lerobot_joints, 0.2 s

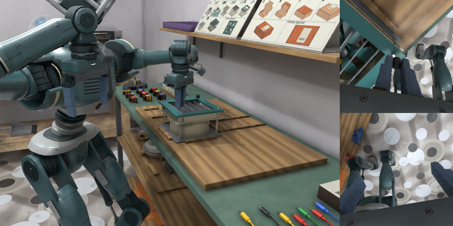R joints 114 68 -75 126 -59 113 -114, 300 -268 1099, 0 0 -100, 0 -100 0, 110. L joints 91 51 -76 126 -80 102 64, 350 177 989, 0 0 -100, -21 -98 0, 15. Torso joints 348. Base. Camera 814 -831 1333, -43 84 -33, 89 45 1
{"right_j1.pos": 113.6, "right_j2.pos": 68.0, "right_j3.pos": -75.4, "right_j4.pos": 126.0, "right_j5.pos": -59.5, "right_j6.pos": 112.8, "right_j7.pos": -114.4, "right_grip.pos": 100, "left_j1.pos": 91.2, "left_j2.pos": 50.9, "left_j3.pos": -75.7, "left_j4.pos": 126.0, "left_j5.pos": -80.5, "left_j6.pos": 101.7, "left_j7.pos": 64.3, "left_grip.pos": 13, "t1.pos": 348.2, "forward.pos": 0.0, "left.pos": 0.0, "turn_left.pos": 0.0}

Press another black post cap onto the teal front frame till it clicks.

{"right_j1.pos": 113.5, "right_j2.pos": 68.0, "right_j3.pos": -75.4, "right_j4.pos": 126.0, "right_j5.pos": -59.5, "right_j6.pos": 112.8, "right_j7.pos": -114.4, "right_grip.pos": 100, "left_j1.pos": 90.8, "left_j2.pos": 51.3, "left_j3.pos": -75.9, "left_j4.pos": 126.3, "left_j5.pos": -80.9, "left_j6.pos": 101.4, "left_j7.pos": 64.1, "left_grip.pos": 0, "t1.pos": 348.2, "forward.pos": 0.0, "left.pos": 0.0, "turn_left.pos": 0.0}
